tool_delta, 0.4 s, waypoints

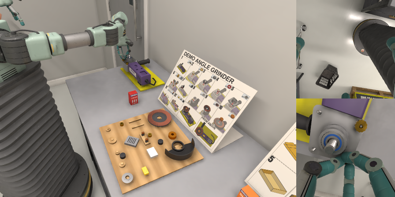R -165 560 1181, 1 100 2, -96 2 -28, 6, tips 0 -10 147, 12 -7 145, -1 9 143. L -788 325 1147, 0 100 0, 95 0 -32, 142, tips 0 82 147, 71 -41 147, -71 -41 147. Base. Camera 663, 0 61 79, 100 0 0

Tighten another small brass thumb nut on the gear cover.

R502501488499502518518t500500499i490524501m470495511 L502502500500500500500 B500500500
